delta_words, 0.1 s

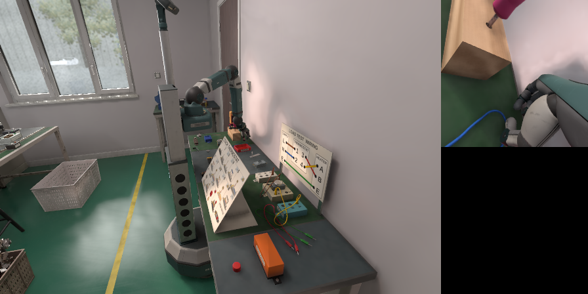R 194 670 1634, 14 99 -10, 55 0 83, 9, tips 17 30 107, 18 64 108, 6 43 75. Base. Camera 1491, -2 40 92, 100 4 0

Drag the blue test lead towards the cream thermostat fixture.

R left 4 down 19 away 4 ccw 1t500500500i500500500m500500500 B500500500
